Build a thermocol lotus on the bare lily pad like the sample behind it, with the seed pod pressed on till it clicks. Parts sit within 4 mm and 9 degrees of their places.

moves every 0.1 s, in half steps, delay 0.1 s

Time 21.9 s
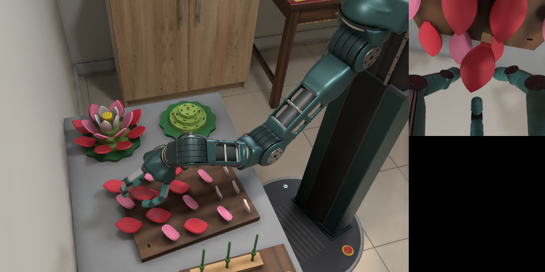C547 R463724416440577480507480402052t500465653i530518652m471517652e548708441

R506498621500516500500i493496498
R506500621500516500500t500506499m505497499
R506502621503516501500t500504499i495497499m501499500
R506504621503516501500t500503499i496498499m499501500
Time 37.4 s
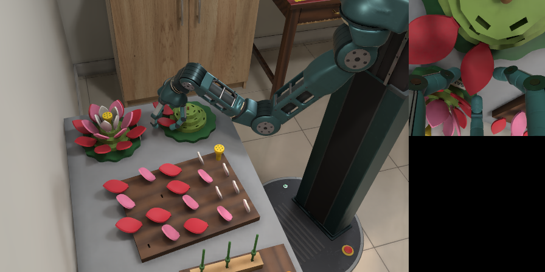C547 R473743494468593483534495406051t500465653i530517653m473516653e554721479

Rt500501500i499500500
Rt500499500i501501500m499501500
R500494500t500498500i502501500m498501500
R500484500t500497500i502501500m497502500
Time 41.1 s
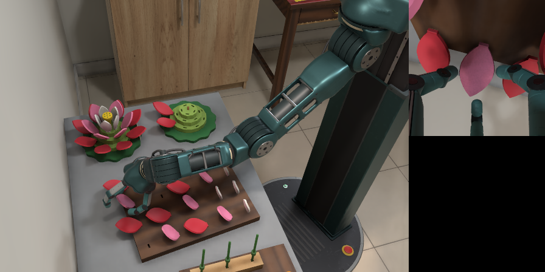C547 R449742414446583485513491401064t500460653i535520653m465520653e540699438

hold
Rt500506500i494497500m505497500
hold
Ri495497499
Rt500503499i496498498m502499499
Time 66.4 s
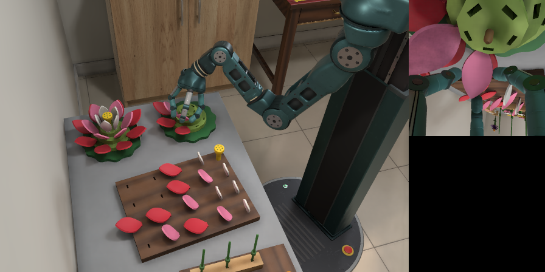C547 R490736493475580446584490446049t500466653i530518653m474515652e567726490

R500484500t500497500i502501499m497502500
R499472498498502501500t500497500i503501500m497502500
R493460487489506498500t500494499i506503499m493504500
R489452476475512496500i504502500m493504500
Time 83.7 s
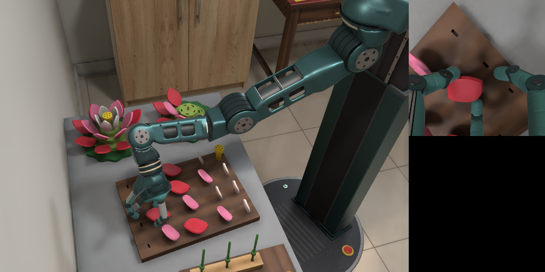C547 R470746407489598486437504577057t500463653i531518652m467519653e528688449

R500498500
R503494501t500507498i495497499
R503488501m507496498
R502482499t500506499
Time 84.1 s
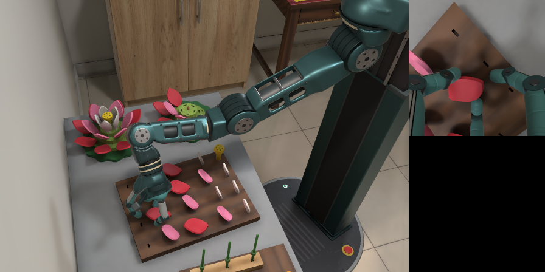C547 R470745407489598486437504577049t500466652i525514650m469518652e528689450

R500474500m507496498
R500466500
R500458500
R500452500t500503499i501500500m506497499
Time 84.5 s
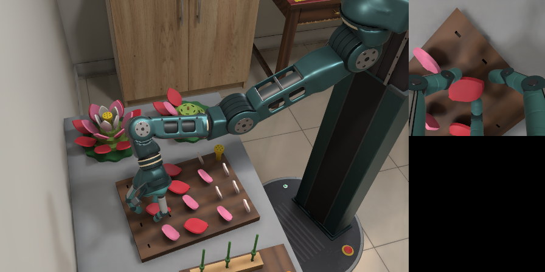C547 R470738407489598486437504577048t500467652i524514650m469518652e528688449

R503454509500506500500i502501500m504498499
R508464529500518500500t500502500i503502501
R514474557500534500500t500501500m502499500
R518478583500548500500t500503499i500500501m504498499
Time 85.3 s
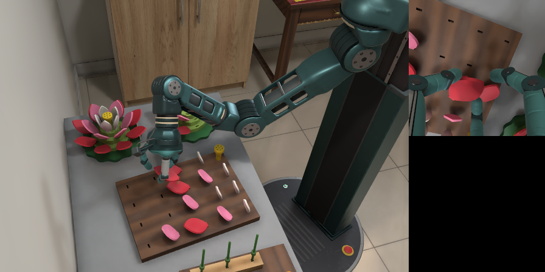C547 R477726437482598494491504599048t500467652i526515651m470517652e539708465

R527486613502560499500i502501500
R525488614502558499500m502499500
R525490614503558501500
R527490613503556501500t500501500i501501501
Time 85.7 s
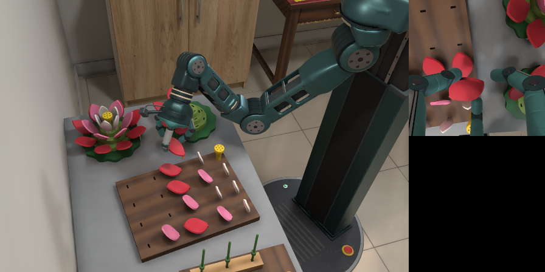C547 R483723463481598503535504593050t500467652i527516652m470517653e546715475

R527490613502554499500
R525490614502552499500m502499499
R525492612502552499500
R525492614502552499500
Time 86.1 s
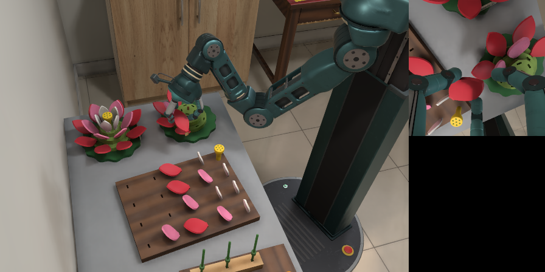C547 R489721488484598510570504572051t500466653i528516652m470517653e550717485

R525494614503550501500m501500500
R525494614503548501500i501500500
R525494614502546499500
R525494614502546499500
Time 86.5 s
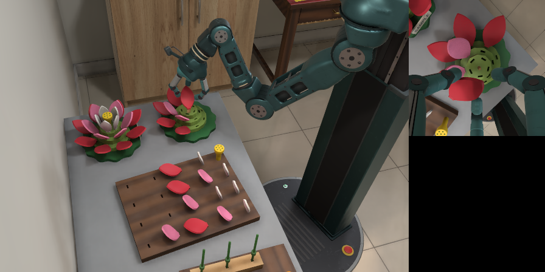C547 R495719514489598516591504541052t500466653i529517653m469518653e553716495

R525498612503544501500
R524502604503540501500
R516510577502530499500
R508518540502516499500
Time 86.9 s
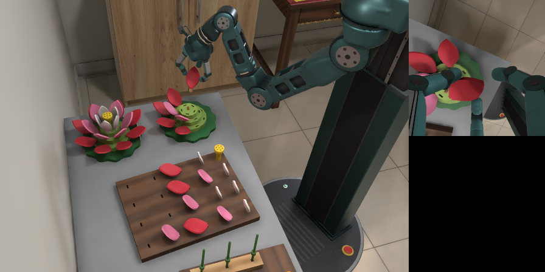C547 R500720536494598519599504513052t500466653i529517653m469518653e556715503

R501534510
R500552500
R501558497
R502556499
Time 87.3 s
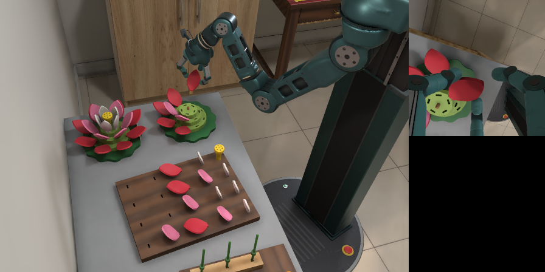C547 R500730537494598520599504511052t500466653i529517653m469518653e560719500

R500546500
R499532498
R499520498
hold
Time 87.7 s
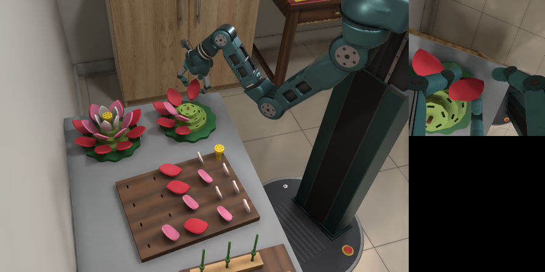C547 R500738537494598520599504511052t500466653i529517653m469518653e564722498

R500502500
hold
hold
R499506498497498499500
R497510499496498495500
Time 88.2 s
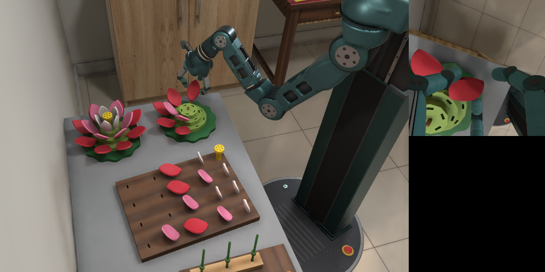C547 R500739537494598519599503512052t500466653i529517653m469518653e564722498

R498510501
R500510500
R500508500
R497504499
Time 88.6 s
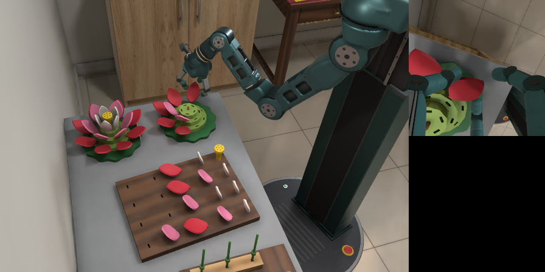C547 R500741537496598518599502512052t500466653i529517653m469518653e564722498

R499502498
R502502499
R502504499
R502504499
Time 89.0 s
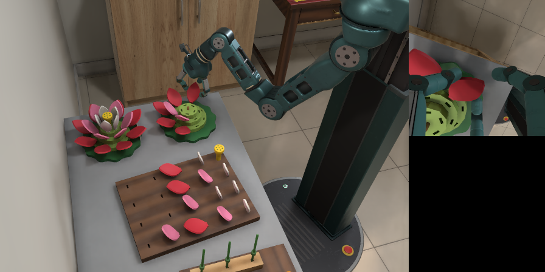C547 R500741537496598518599502512052t500466653i529517653m469518653e564722498

R501504497
R498504501
R498502501
hold
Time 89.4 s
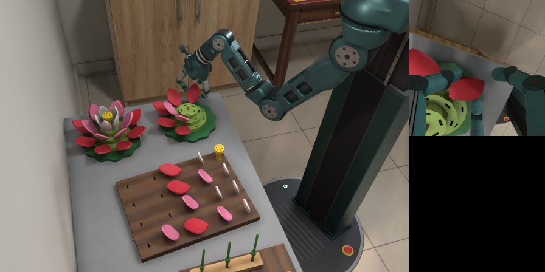C547 R500742537496598518599502512052t500466653i529517653m469518653e565723497

hold
R500504500501498502500
R499510498501496504500
R501510497
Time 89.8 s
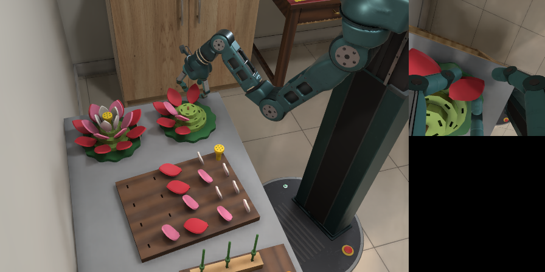C547 R500743537495598519599503513052t500466653i529517653m469518653e566723497

R500508500
R500506500
hold
hold
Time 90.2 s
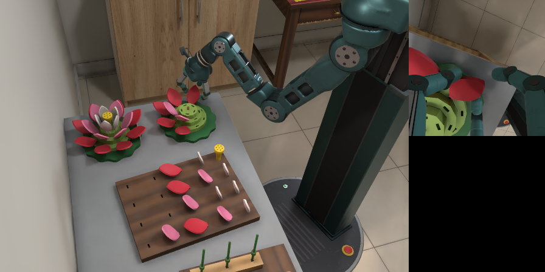C547 R500744537494598519599503513052t500466653i529517653m469518653e566724496

Rt500501500
R500502500t500501500m501500500
R500500500t500499500m499500500
R500496500t500498500i501501500m499501500
R499486498t500497500i502501500m498501500
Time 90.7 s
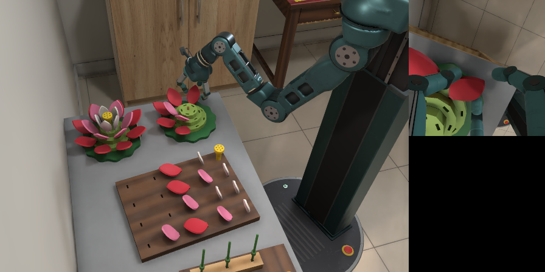C547 R500744537494598519599503514053t500465653i529517653m468518653e566724497

R500478500t500497500i503502500m497502500
R500474500t500496500i505503500m496502500
R500472500m498501500
R500482500
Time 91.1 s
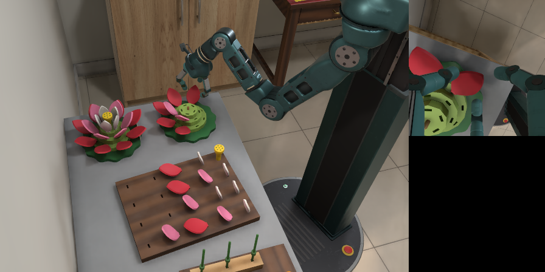C547 R500739537494598519599503513062t500461653i534519653m465520653e564722498

hold
R500500500
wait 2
R500494500
R500484500e500486500
R500474500e502472499
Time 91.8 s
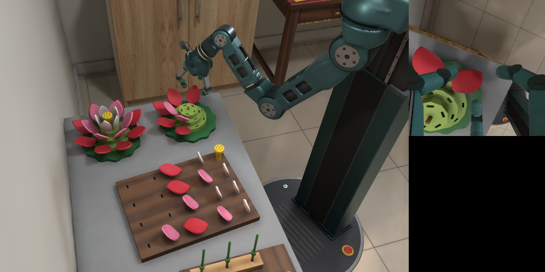C547 R500737537494598519599503514063t500460653i535520653m465520653e563721498

R500464500e504462499
R500458500e500458500
R500450500e497456503
R500450500e497458503
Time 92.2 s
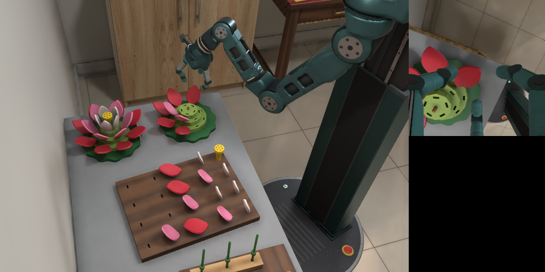C547 R500728537494598519599503514063t500460653i535520653m465520653e563712499

R500456500e498460501
R500460500e500462500
R500462500e502462499
R500460500e502460499
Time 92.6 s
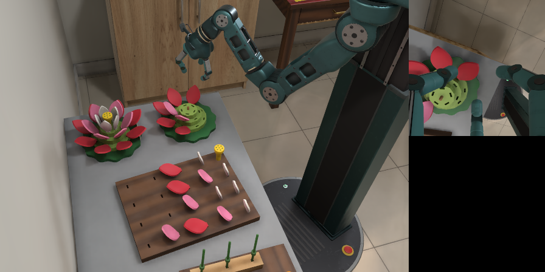C547 R500719537494598519599503514063t500460653i535520653m465520653e563703499

R500458500e502460499
R500460500e502460499
R500460500e502460499
R502460499e502460499
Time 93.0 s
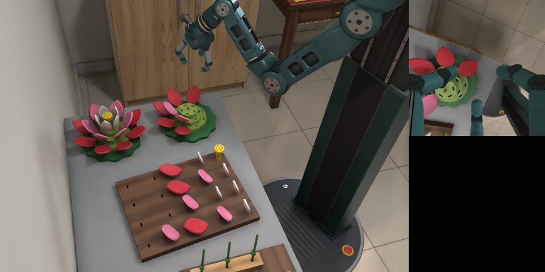C547 R500710537494598519599503514063t500460653i535520653m465520653e563693499

R500458500e500460500
R500462500e502462499
R500460500e500460500
R500460500e502460499
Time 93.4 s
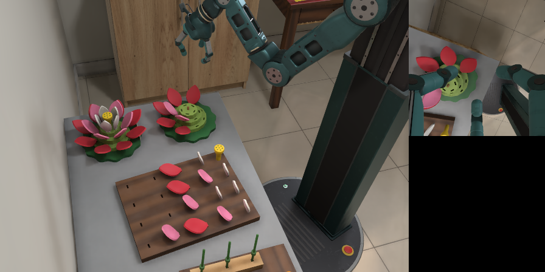C547 R500701537494598519599503514063t500460653i535520653m465520653e563685499

R500460500e502460499
R500460500e502460499
R500458500e500460500
R500460500e502462499
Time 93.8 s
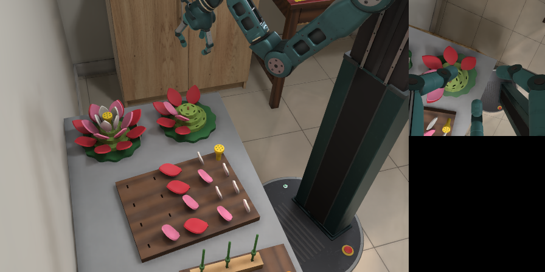C547 R500692537494598519599503514063t500460653i535520653m465520653e563675499

R499468498e505464496
R499478498e507470495
R500490500
hold
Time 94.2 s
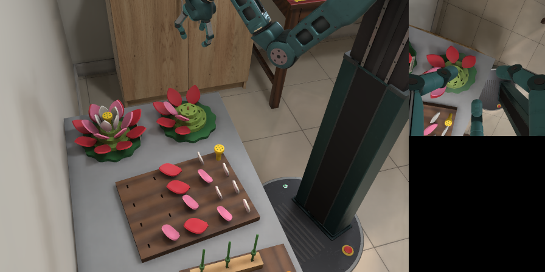C547 R500685537494598519599503513063t500460653i535520653m465520653e564669498

hold
R500498500
hold
hold
R500494494501496502500
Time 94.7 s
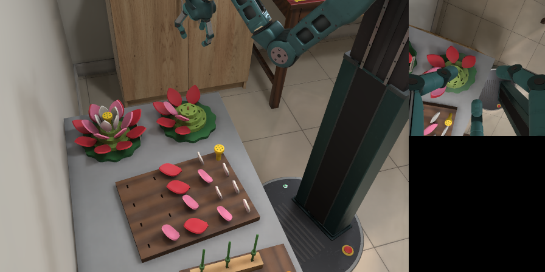C547 R500686537494598519599503514063t500460653i535520653m465520653e564669498

R499490485501492502500
R499494466503482501500
R499502443503472503500
R497510418504460505500
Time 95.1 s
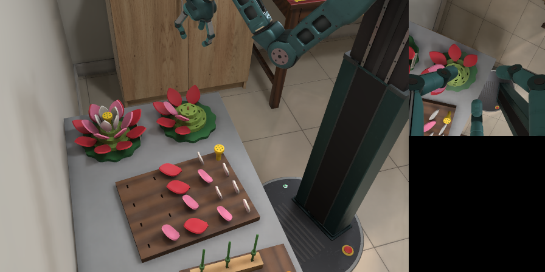C547 R499685531491598519597504524063t500460653i535520653m465520653e565671495

R496520399502448506500
R497528389503442508500
R496532387505442507500
R496536385505442507500
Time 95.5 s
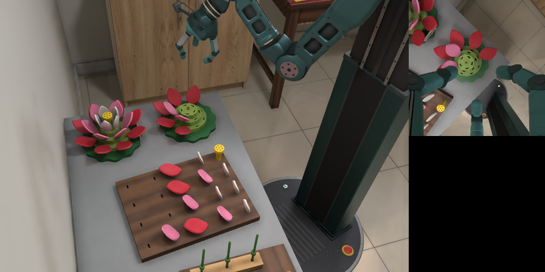C547 R498689509479596516580507559063t500460653i535520653m465520653e572676486

R494538386503440508500
R494538388503440508500
R494540388503442508500
R494542388503442508500
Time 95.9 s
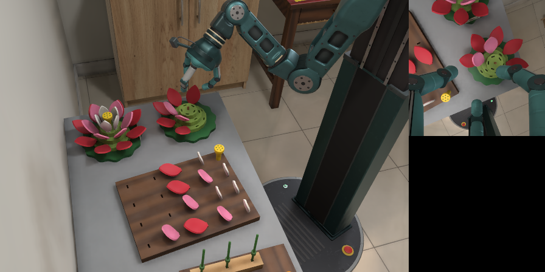C547 R497698484468594508546508589063t500460653i535520653m465520653e578679478

R495544389503442508500
R495544389505442507500
R493544390505442507500
R493546390503442508500
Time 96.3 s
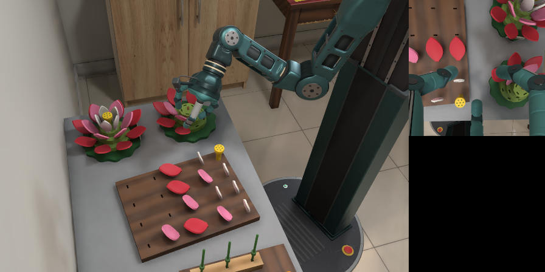C547 R496707458462592496503505600063t500460653i535520653m465520653e579679474

R494548392502442506500
R493546396502446506500
R494546405502450506500
R496544417502456506500
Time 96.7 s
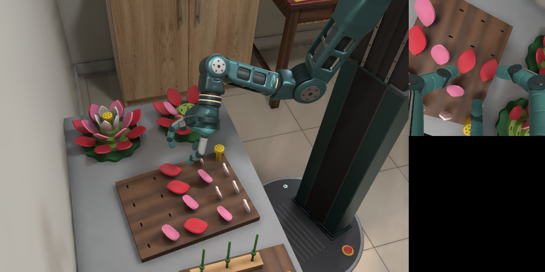C547 R494718434462591482461502592063t500460653i535520653m465520653e572677469

R496538429502462506500
R498534446501470504500
R499530460501478504500
R497524473501486502500
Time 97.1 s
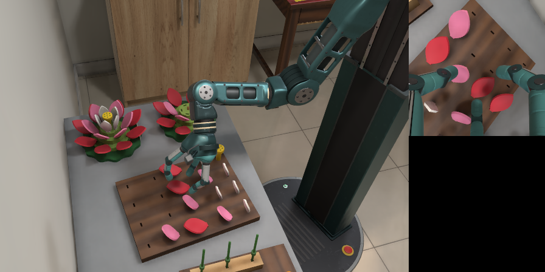C547 R494727420465590474438499579063t500460653i535520653m465520653e566675464

R499518485500492500500
R501510496
hold
R501500502500500500500
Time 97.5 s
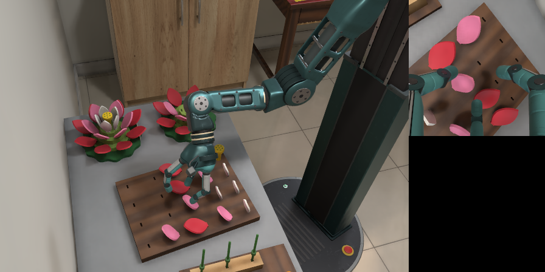C547 R494730417466590472434498575063t500460653i535520653m465520653e565674463

hold
hold
R500506500
R500514500
R500528500
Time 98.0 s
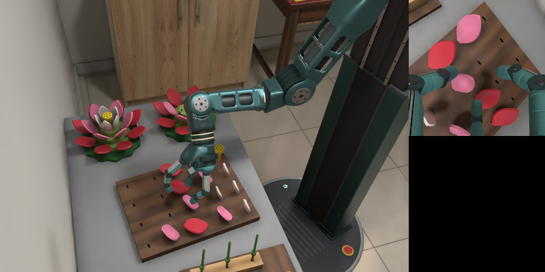C547 R494731417466590472434498575063t500460653i535520653m465520653e565674463

R502538499
R503540501
R503538501
R500528500
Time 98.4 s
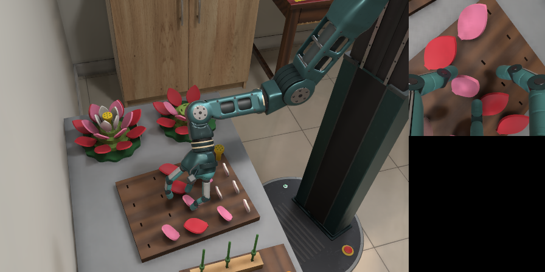C547 R494740417466590472434498575063t500460653i535520653m465520653e564673463

R500518500
R500510500
hold
hold
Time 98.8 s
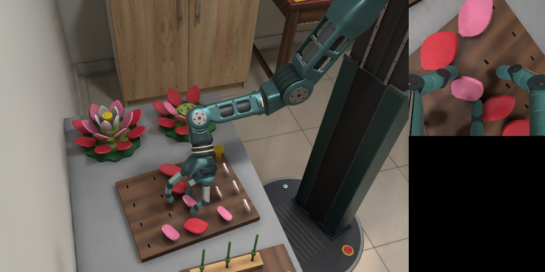C547 R494743417466590472434498575063t500460653i535520653m465520653e563673463

Rt500502500i499499500m502499500
Rt500506500i495497500m505497500
hold
Ri495497500m504497500
Rt500503499i497498499m505497498
